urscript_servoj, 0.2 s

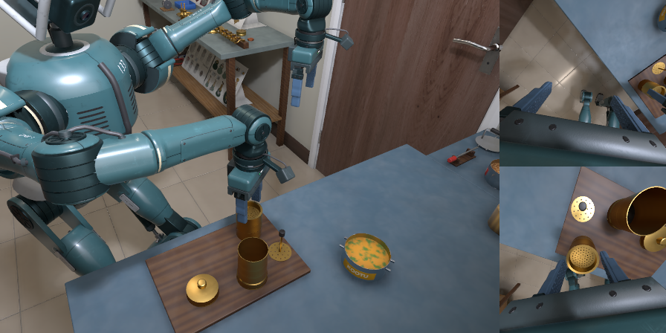R joints 105 15 -104 82 -75 82 -116, 496 -30 858, 1 0 -100, 0 -100 0, 63. L joints 126 41 -112 79 115 -98 34, 508 268 1005, 0 0 -100, 0 -100 0, 110. Torso joints 252. Base. Camera 710 -527 1397, -31 72 -62, 91 41 2
servoj([1.8285, 0.2571, -1.8139, 1.4247, -1.3072, 1.4356, -2.0173]) # right
rq_move(108) # right
servoj([2.1916, 0.7215, -1.9491, 1.3786, 2.0068, -1.7098, 0.5996]) # left
rq_move(0) # left
set_torso([0.252])
set_base([0.000, 0.000, 0.0000])

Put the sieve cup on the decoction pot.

rq_move(86) # right
